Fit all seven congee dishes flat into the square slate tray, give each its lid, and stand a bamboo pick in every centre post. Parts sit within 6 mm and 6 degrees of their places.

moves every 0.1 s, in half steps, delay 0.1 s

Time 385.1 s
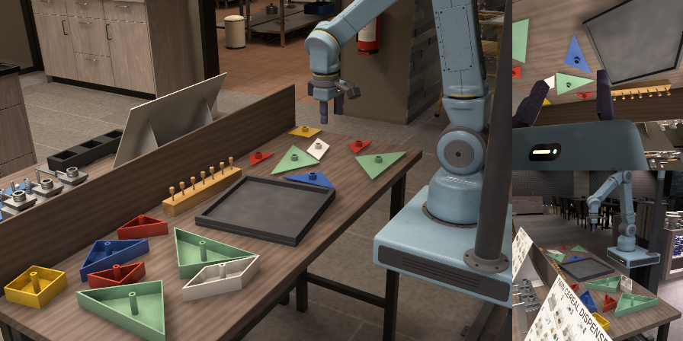C524 R537629600500600500441500420072e598532569

hold
B500500503
B500502512
B500504524
B500505535
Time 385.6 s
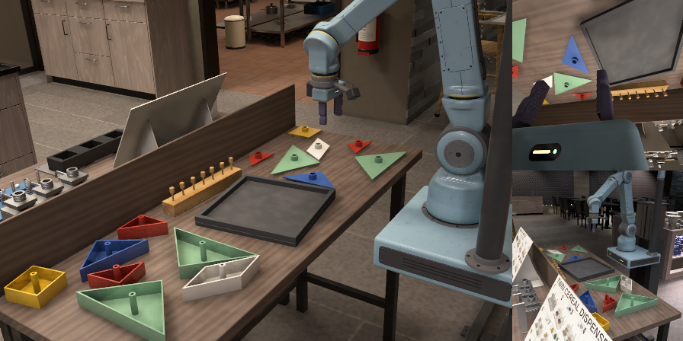C524 R536629597500600500443500418072e597532569

B500507545
B500508554
B501510562
B502511569
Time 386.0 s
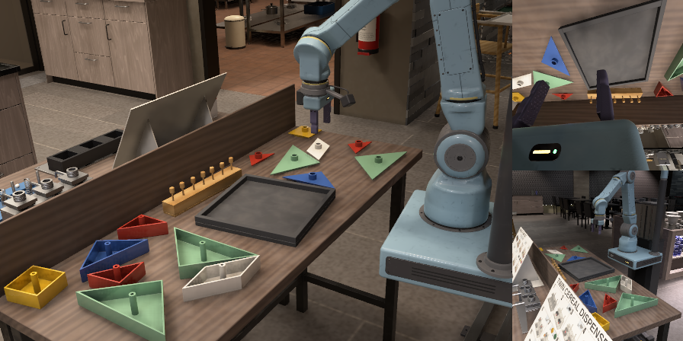C524 R528629581500600500455500411072e594532563

B502511573
B502511575
B504512577
B505512576
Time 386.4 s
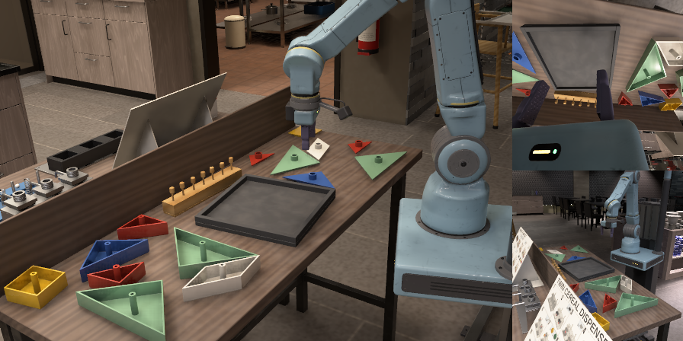C524 R521629554500600500477500403072e589532551

B504511571
B504509567
B505507561
B505506554
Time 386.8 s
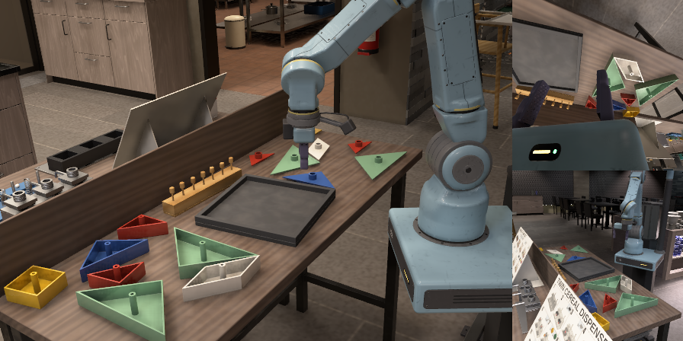C524 R518629529500600500498500400072e585532540

B504506544
B502503533
B500501522
B499500511
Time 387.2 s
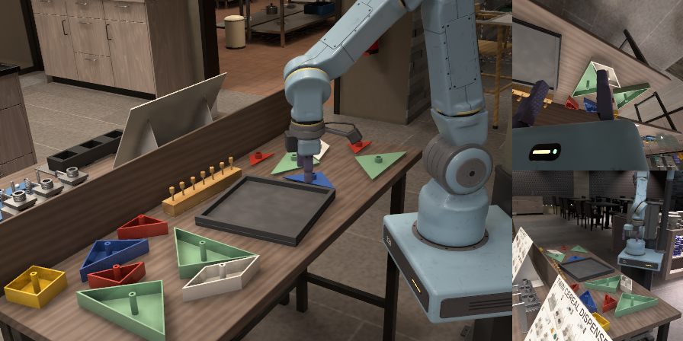C524 R519629514500600500511500401072e584532533

hold
hold
hold
hold
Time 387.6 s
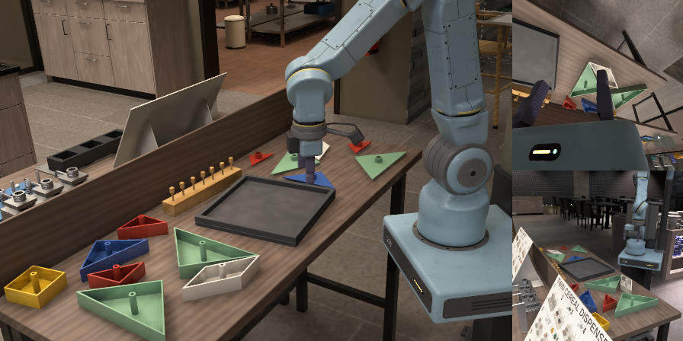C524 R520629513500600500512500401072e584532532

hold
R477504491500502500478
R451510484499506502500
R426524477499508502500
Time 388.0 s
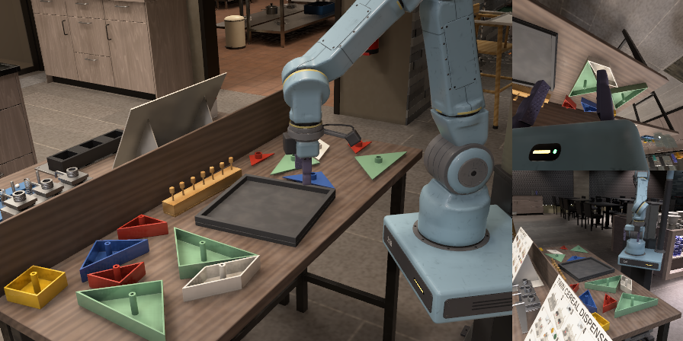C524 R516629512500600500510500401068e582532532

R409536470499510502500
R398544465499510502500
R394548463499512504500
R393550465499512504500
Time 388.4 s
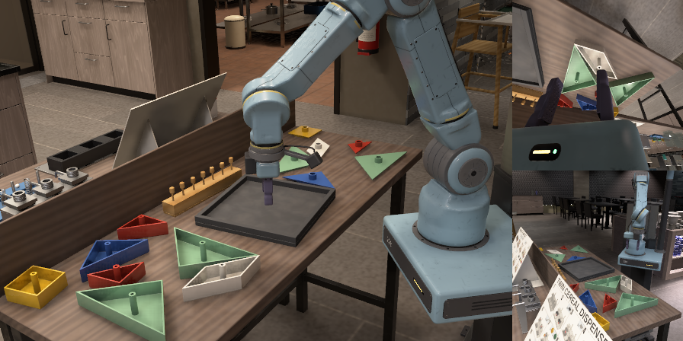C524 R495638506499600500503500400050e563538527

R391552465499512504500
R394552463501512504500
R394554463501512502500
R393554465499512502500
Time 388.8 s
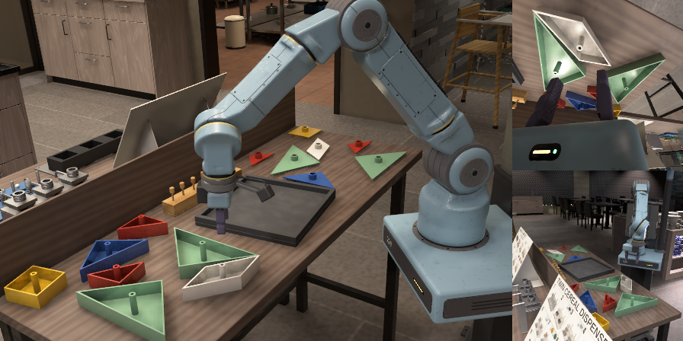C524 R472649499497600501494500400050e541552520

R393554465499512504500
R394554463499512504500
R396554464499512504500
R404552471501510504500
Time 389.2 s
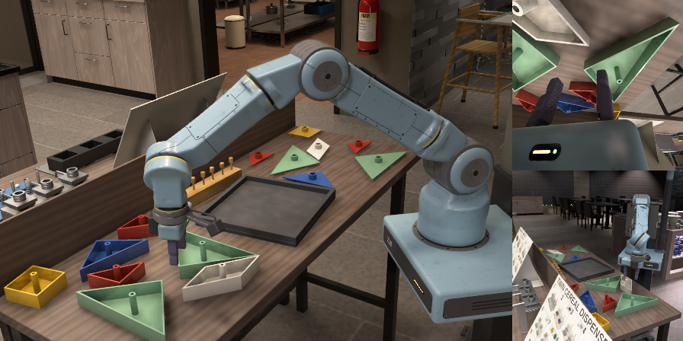C524 R448661492495600501485500401050e523572513

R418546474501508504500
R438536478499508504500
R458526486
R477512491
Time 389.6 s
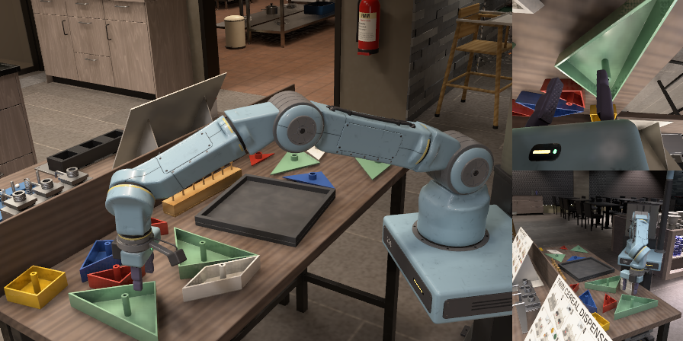C524 R432671487493600501479500402050e512595508

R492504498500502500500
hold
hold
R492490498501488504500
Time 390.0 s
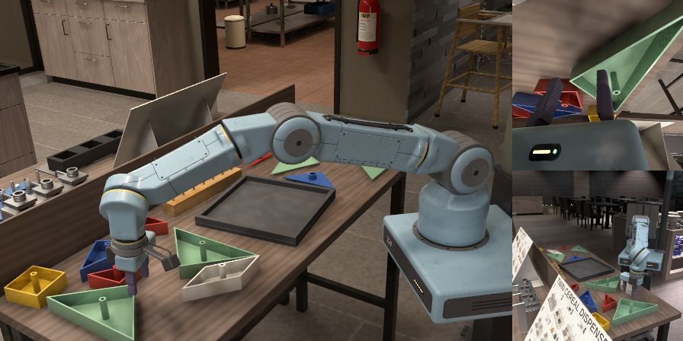C524 R430672486493600501478500402050e510600507

R485484496502476509500
R475486493500462515500
R469494491499450518500
R466498488498444520500
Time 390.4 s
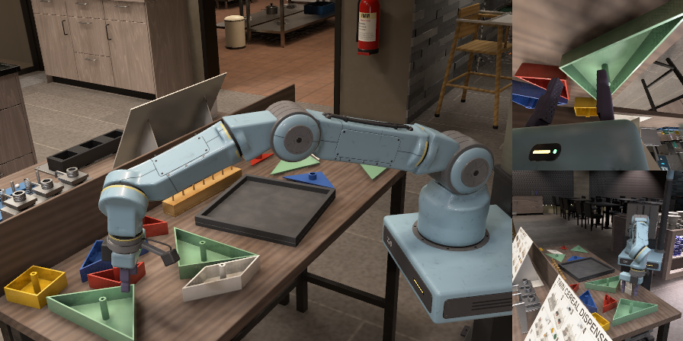C524 R426669485485599499500500400050e510599508

R465502486496444520500
R466506488493446519500
R472508490491452516500
R479508492494464513500
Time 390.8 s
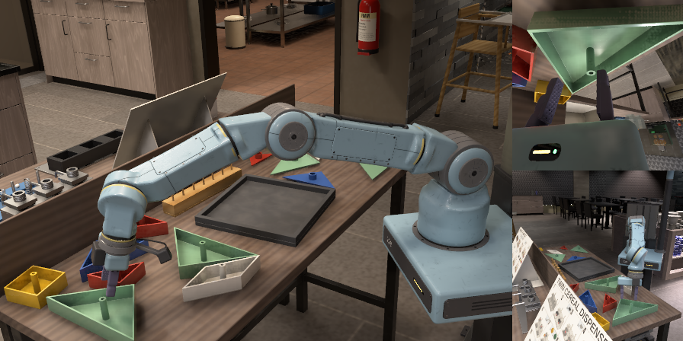C524 R419670483474596488541499409050e508601512

R487510494496478507500
R493508496497490503500
hold
R500498500
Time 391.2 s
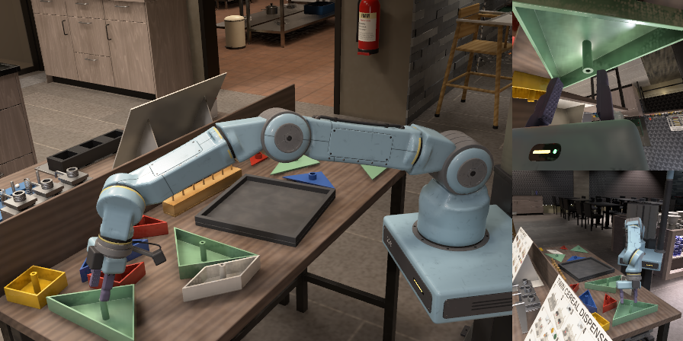C524 R416672482471594481554500416050e506604516

R500498500500500500500
hold
R499504502500500500460
R498518506500500500460
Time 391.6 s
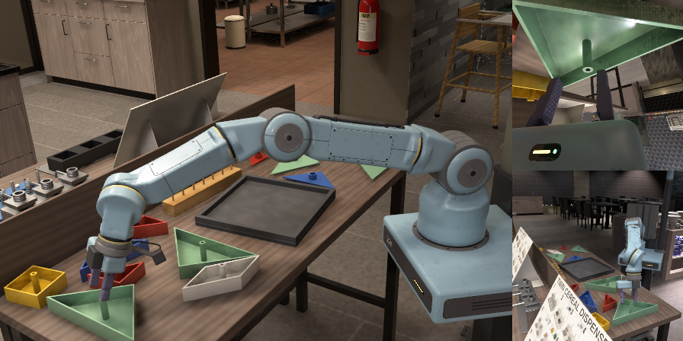C524 R416672482471594481554500416050e506604516

R498530508500500500460
R496524505500500500460
R499510502500500500470
hold
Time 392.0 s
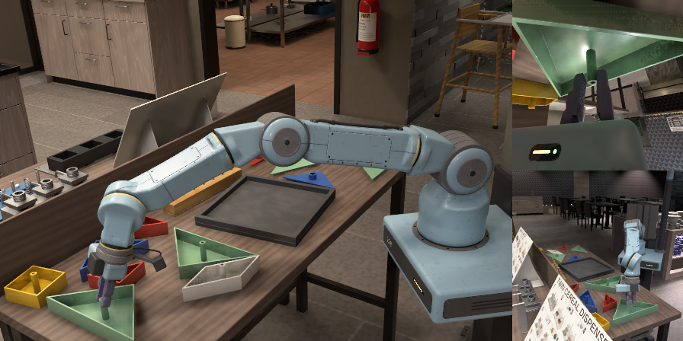C524 R416676483471594481554500416013e505606516

R500500500
R500498500
R500492500
R500472500
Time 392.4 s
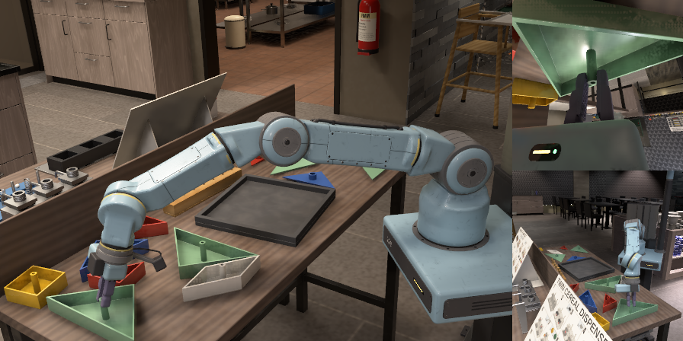C524 R416676483471594481554500416012e505606516

R503446503
R515424519
R532418540500498500500
R548434559
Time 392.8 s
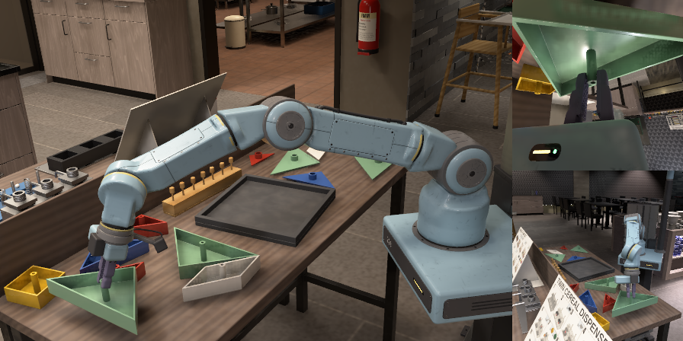C524 R418664486471594481555500416012e507598518

R555460570500496500500
R561476578
R570484589500496500500
R577492595
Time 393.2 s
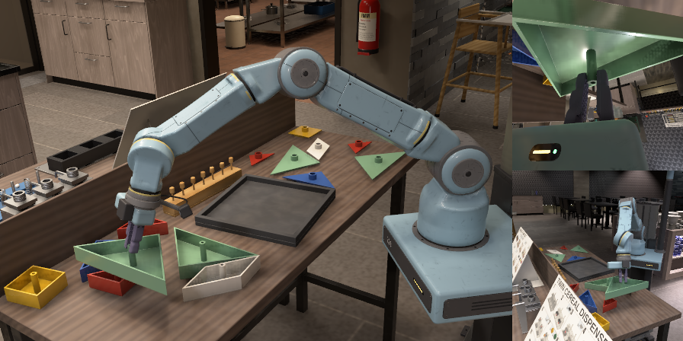C524 R431656501472594480557500418012e516577530

R576498597500496500500
R575504594
R576508597500496500500
R576512597500496500500
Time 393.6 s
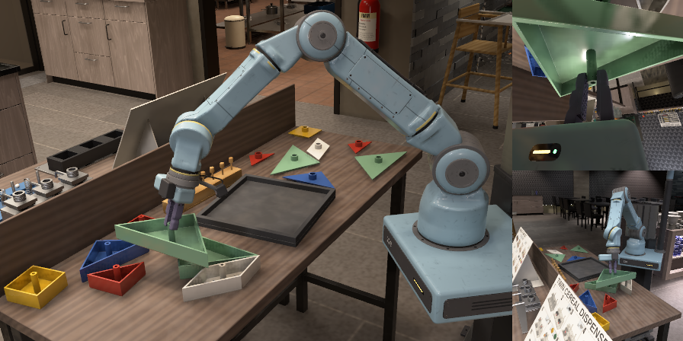C524 R449656522472594479559500419012e527563546

R574512596500496500500
R575514594501496498500
R575518594501496498500
R573520594500496500500
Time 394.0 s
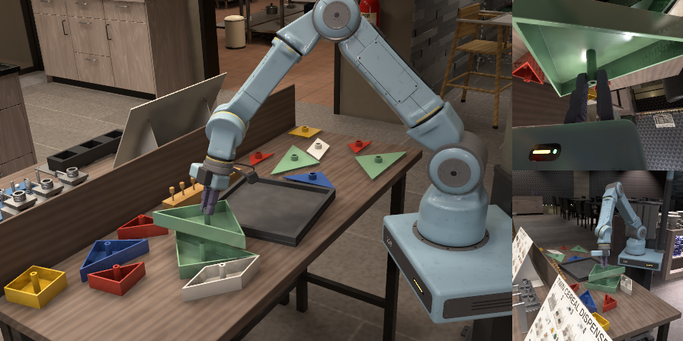C524 R466660543473594479561500421012e538557562

R574522596500496500500
R572522591500496500500
R566522581
R552520565500498500500
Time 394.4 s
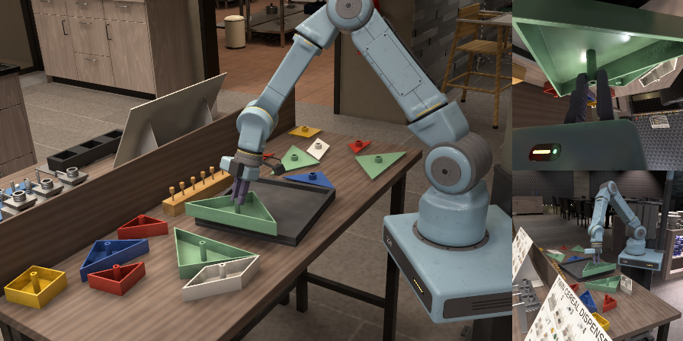C524 R483665563473594478564500423012e549555577

R537516546
R520510524
R508502509
R501498502
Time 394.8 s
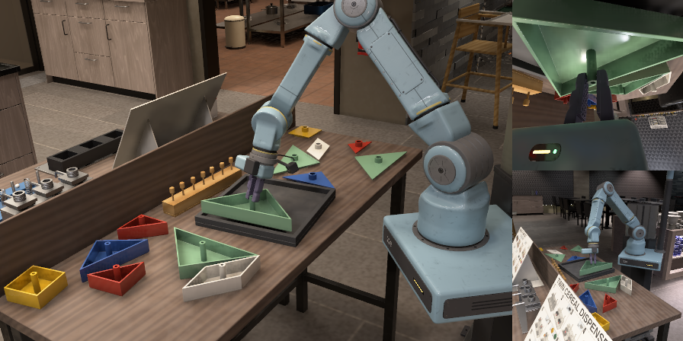C524 R490668571474594478564500423012e554556586

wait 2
R500500500
R500502500
R502504501
R502506501
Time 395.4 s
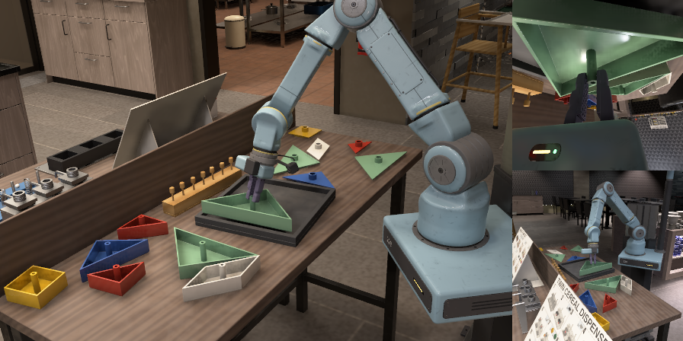C524 R490669571474594478564500423012e554557586

R500508500
R500510500
R501510498
R501508496
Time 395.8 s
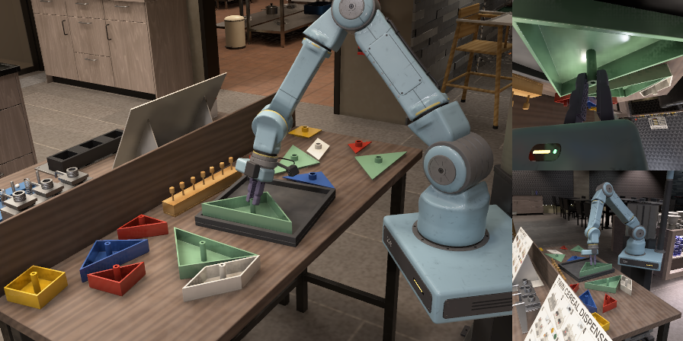C524 R490671571474594478564500423012e553558587

R499508498
R501508498
R500504500
R500500500
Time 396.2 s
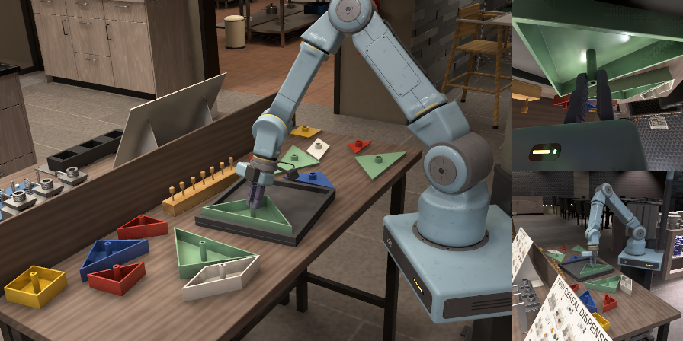C524 R490673571474594478564500423012e551559587

hold
hold
R500500500500500500538
R500498500
R500496500
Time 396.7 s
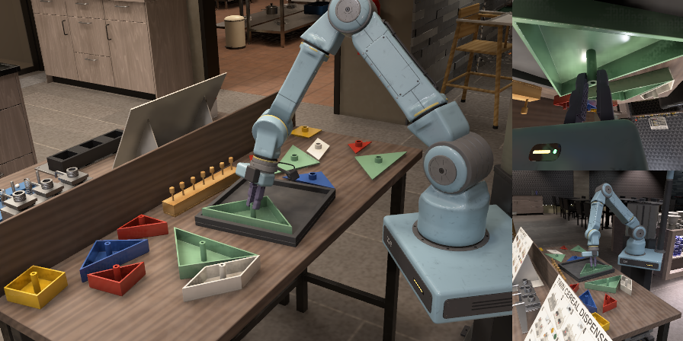C524 R490673571474594478564500423015e551559587

hold
R501496498
R501490498
R501468498
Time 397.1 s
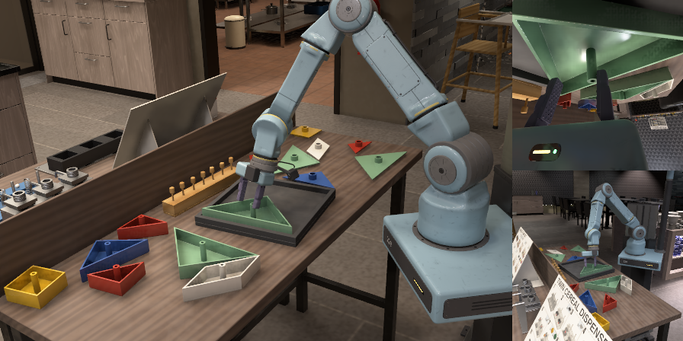C524 R490672571474594478564500423051e552559587

R497452495501504498500
R480464474504518495500e497476453
R459486447507534490500e461484424
R450500434510542486500e443494409
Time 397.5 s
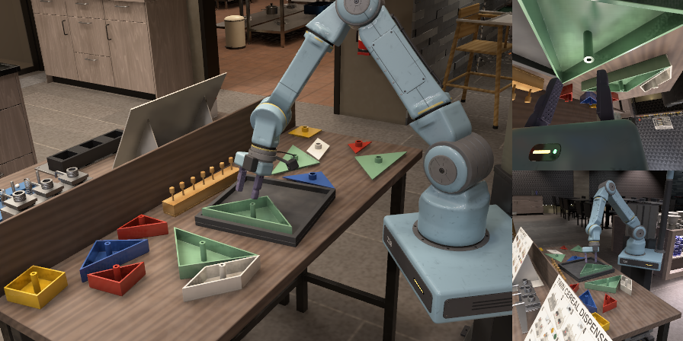C524 R488665568474595480559500420051e554554581

R449506429509546484500e438504410
R448510429507548483500e439516416
R447516424505548483500e437526415
R447518423505550483500e437532413
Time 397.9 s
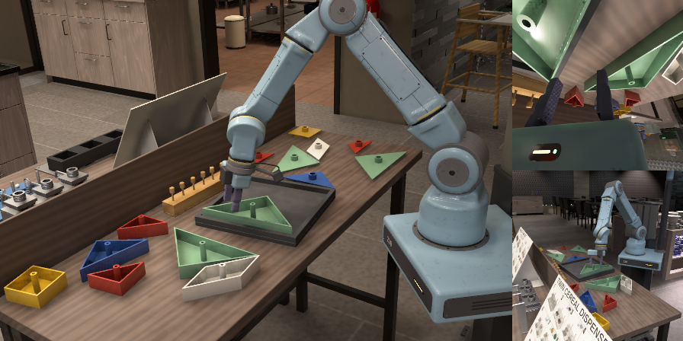C524 R477666554481598494529499404051e540555562

R445520422504550480500
R447520424501548482500
R457520438500540485500
R471518456499528489500
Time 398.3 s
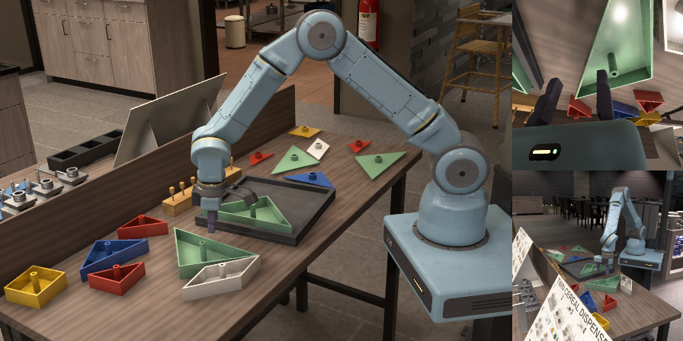C524 R464670537495600500491500400051e527564545

R486512477499514496500
R496504493500504500500
hold
hold
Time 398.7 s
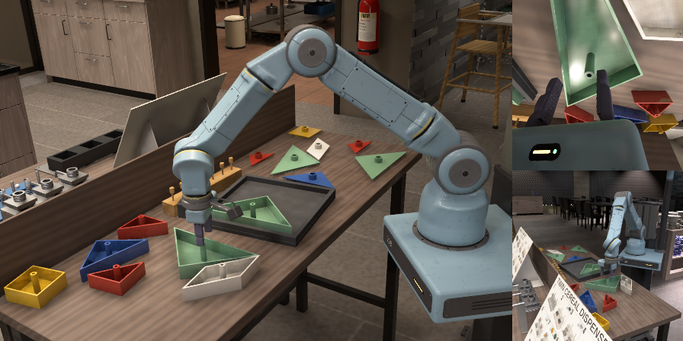C524 R460673530499600501478500402051e522569540

hold
hold
R498516506498500499460
R497530510499498498460
R498526508501498498460
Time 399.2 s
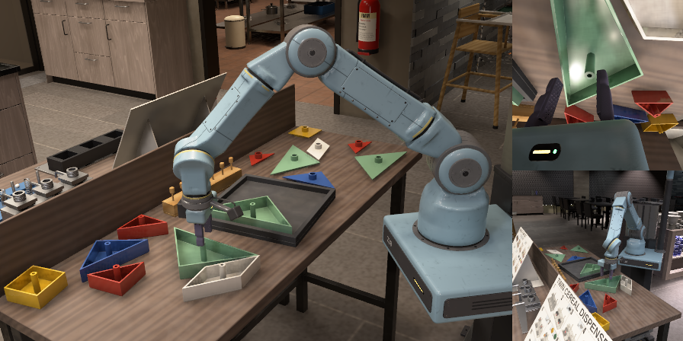C524 R460674531499600500478500402050e521569540

R499510502500500500460
R500500500499500502471
R500498500
R500496500
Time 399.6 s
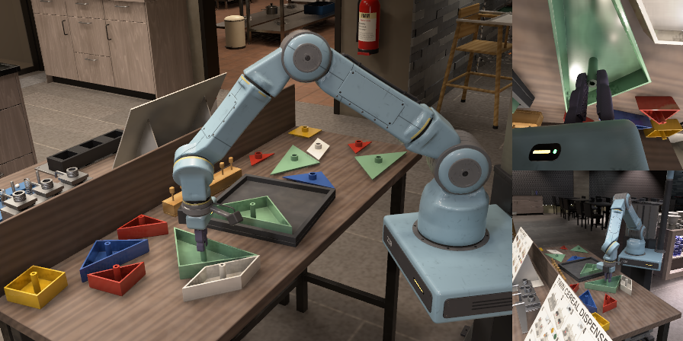C524 R460677532500600500479500402013e520571541

R500492500
R500470500
R500444500
R500414500
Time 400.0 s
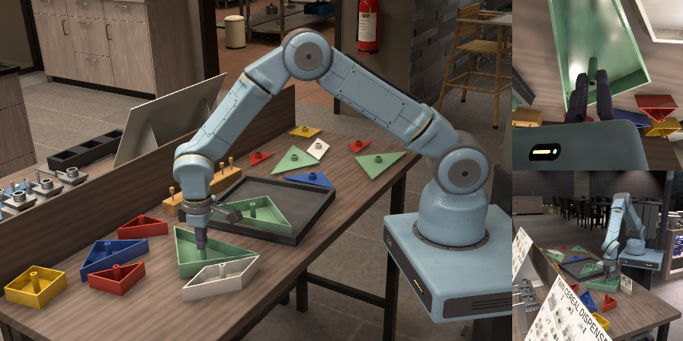C524 R460675532500600500479500402012e521570541

R500398506500496500500
R509418534500478500500
R519452566500456500500
R524478584500444500500
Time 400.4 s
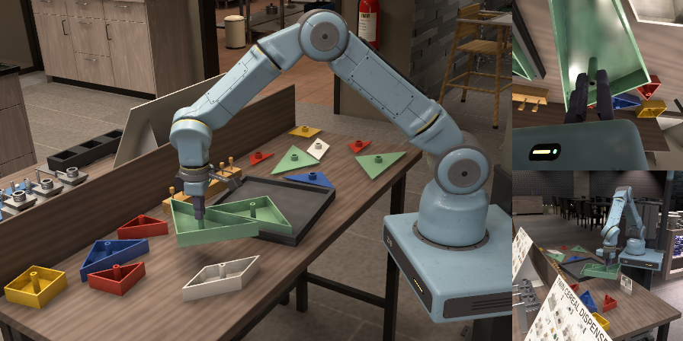C524 R461656535499600500486500401012e529561543

R527490589502438501500
R526498591502436501500
R526502593500436500500
R527504593500436500500
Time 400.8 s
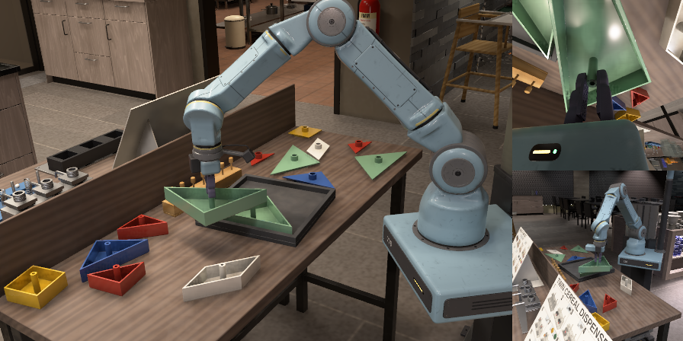C524 R467653554500600500532500405012e535557556

R526504591502438501500
R526506591502438501500
R526508591500436500500
R526512591500436500500e525516572
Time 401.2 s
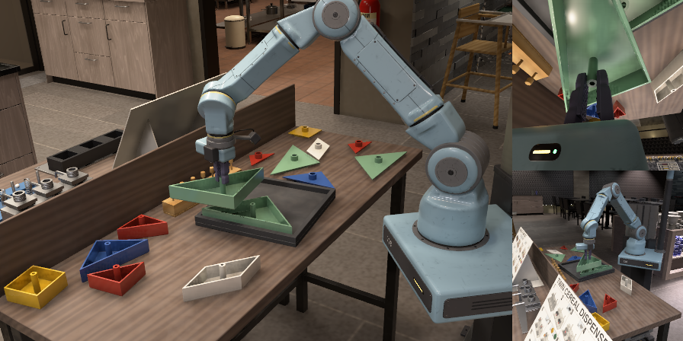C524 R473655574500600500573501431012e541558570

R527516589500438500500
R524520584500444500500
R519522572500450500500
R514526552500464500500
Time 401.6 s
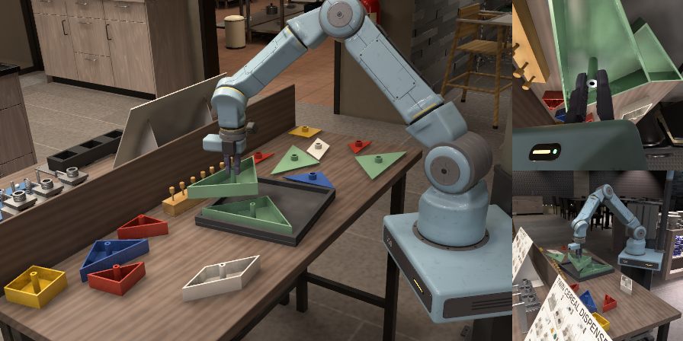C524 R479659594500600500596500472012e546562585

R510526530500478500500
R505514512
hold
R500498500500498500500
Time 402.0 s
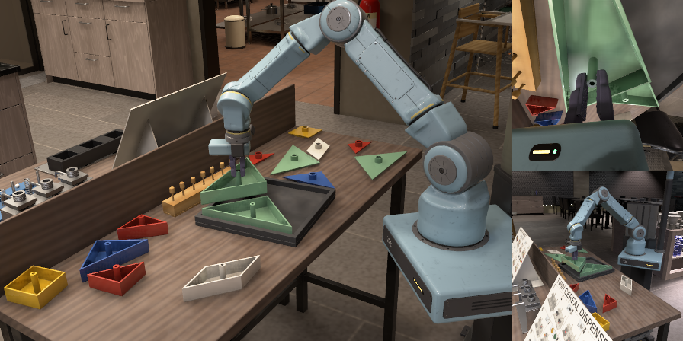C524 R482664601500600500600500491012e547565591

hold
hold
hold
R498500499
R498502499
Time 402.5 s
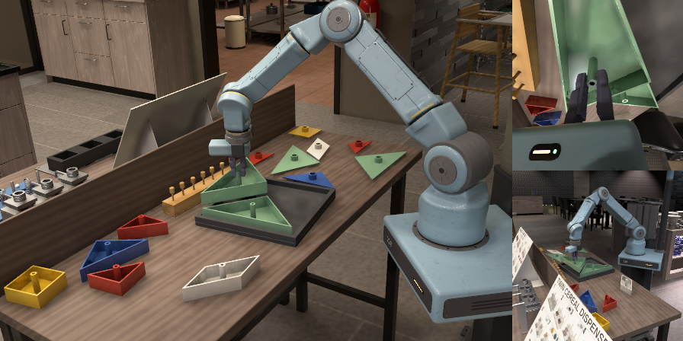C524 R482664601500600500600500492012e547565591

R500506500
R500508500
R501510498
R501508498
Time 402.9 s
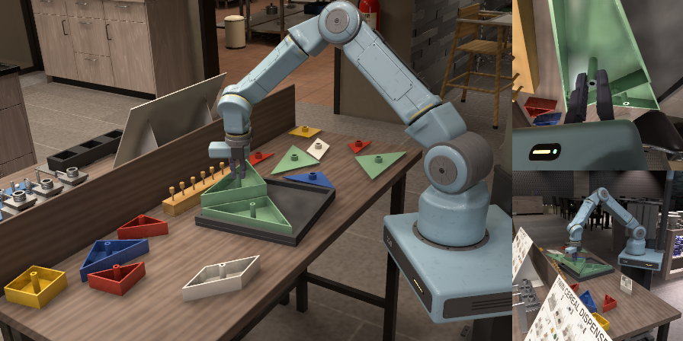C524 R482666601500600500600500492012e546566592

R500508500
R500510500
R500510500
R500508500
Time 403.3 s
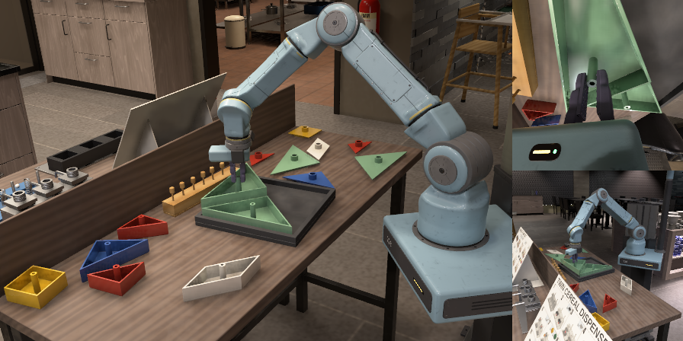C524 R482669601500600500600500492012e545568592

R500508500
R500508500
R500508500
R500510500
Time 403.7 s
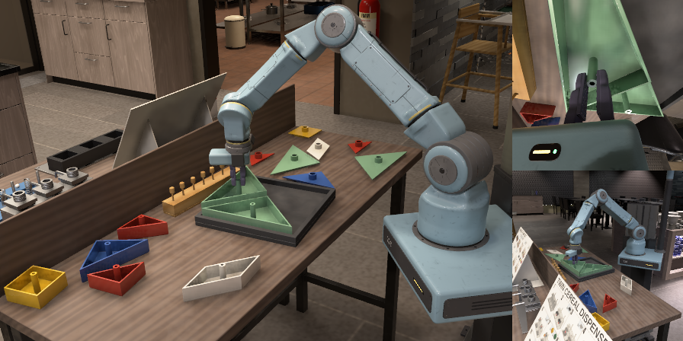C524 R482671601500600500600500492012e544569592

R500510500
R498508499
R498506499
R500506500
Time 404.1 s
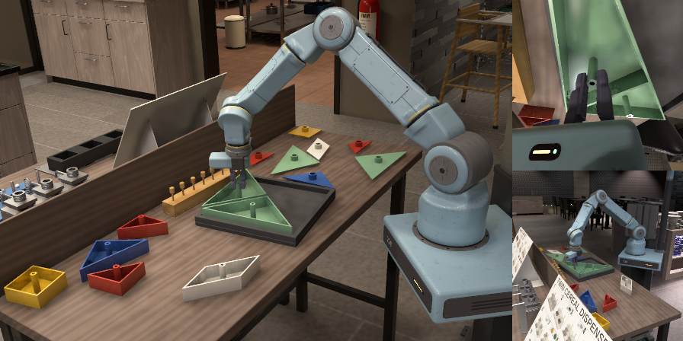C524 R481673601500600500600500492012e543570593

hold
R500500500
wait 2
R500500500500500500538
R500498500
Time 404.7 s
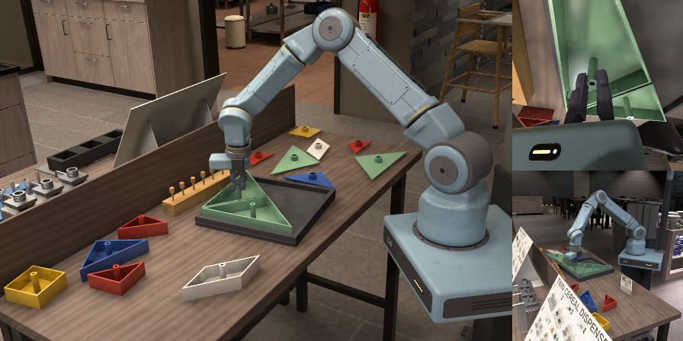C524 R481674601500600500600500492012e543571593

hold
R502496501
R502494501
R502490501
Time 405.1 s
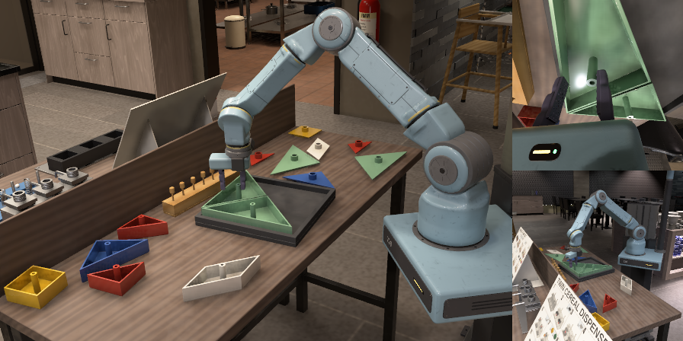C524 R481674601500600500600500492049e543570593

R500472500
R496454493500502500500
R476460460498510501500
R451478426494516500500
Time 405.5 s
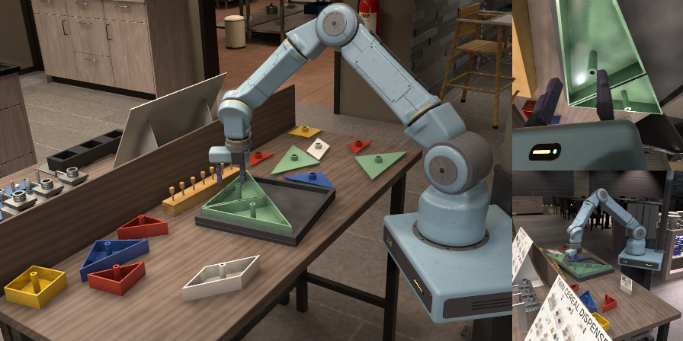C524 R481668601500600500600500491051e545567591

R434492402492522500500
R432500395491524502500
R430504395491524504500
R430506397491524504500
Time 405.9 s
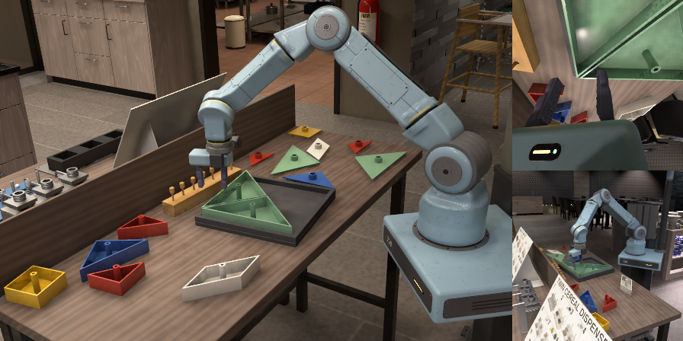C524 R468665582499600494597500476051e536569583

R430506395491526504500
R430506395491524504500
R432508397491524504500
R430510397493524504500
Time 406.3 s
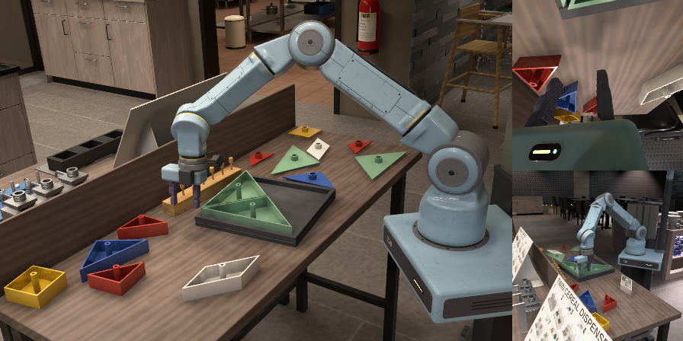C524 R452666559495599488591500458051e525575572

R430510395493524504500
R430510395492524506500e457548440
R429510399492526506500
R431510399492524506500
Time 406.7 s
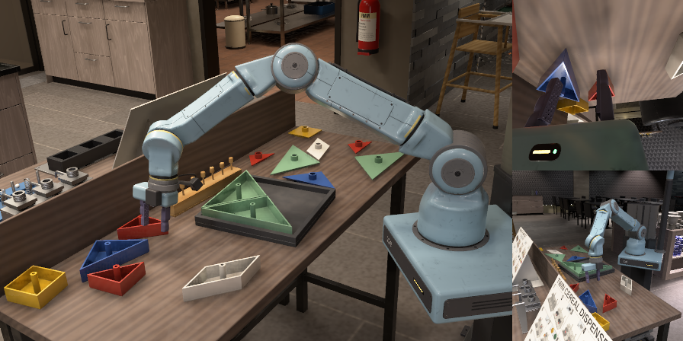C524 R436668536489598484582500442051e514584558

R438510405494522507500
R444512418496520505500
R457510440496514505500
R472510461497510503500
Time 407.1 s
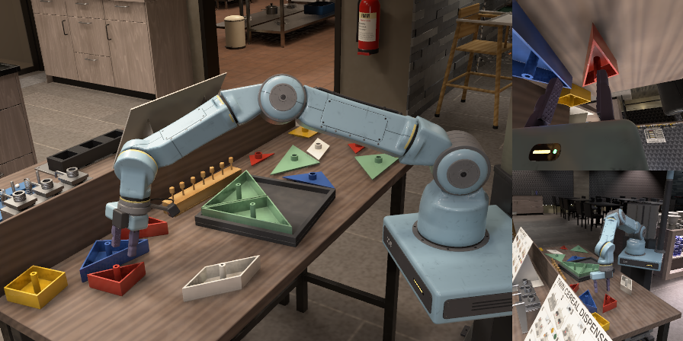C524 R421671516482597482570500429051e506597542

R487504482
R496502493
hold
hold
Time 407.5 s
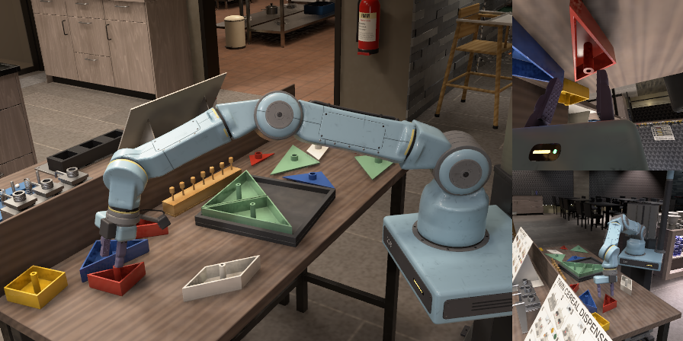C524 R417672510480596482567500426051e505602537

hold
hold
R497518503500500500460
R495532505500500500460
R495526505500500500460
